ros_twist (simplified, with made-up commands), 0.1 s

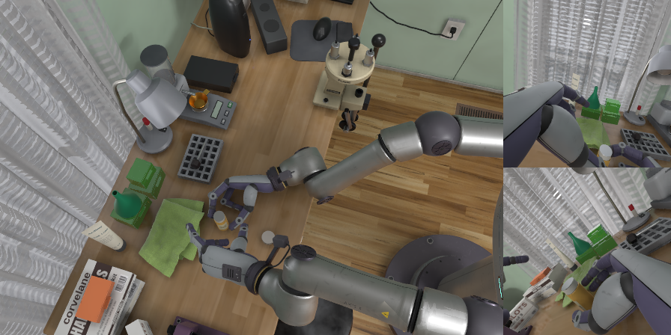R 827 42 40, 36 90 -25, 93 -37 0, 43, tips 16 22 137, 25 81 138, 5 81 138, -11 31 88. L 815 100 141, 36 -68 -64, -93 -29 -22, 66, tips 17 10 136, 28 -110 138, 6 -36 99, -11 -31 88. Camera 632 315 1025, 14 -39 -91, -98 -18 -7

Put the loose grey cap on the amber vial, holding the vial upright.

right_twist: {linear: {x: 0.001, y: 0.005, z: 0.000}, angular: {x: 0.00, y: 0.00, z: 0.00}}
right_gripper: {position: 0.036}
right_thumb: {thumb_x: 0.001, thumb_y: 0.015, thumb_z: 0.000}
right_index: {index_x: -0.002, index_y: -0.012, index_z: 0.000}
right_middle: {middle_x: 0.000, middle_y: -0.022, middle_z: 0.000}
right_ring: {ring_x: 0.000, ring_y: 0.000, ring_z: 0.000}
left_twist: {linear: {x: -0.031, y: 0.011, z: 0.016}, angular: {x: 0.51, y: -0.16, z: -0.16}}
left_gripper: {position: 0.050}
left_thumb: {thumb_x: -0.001, thumb_y: -0.030, thumb_z: 0.000}
left_index: {index_x: -0.004, index_y: 0.024, index_z: 0.001}
left_middle: {middle_x: 0.000, middle_y: 0.000, middle_z: 0.000}
left_ring: {ring_x: 0.000, ring_y: 0.000, ring_z: 0.000}
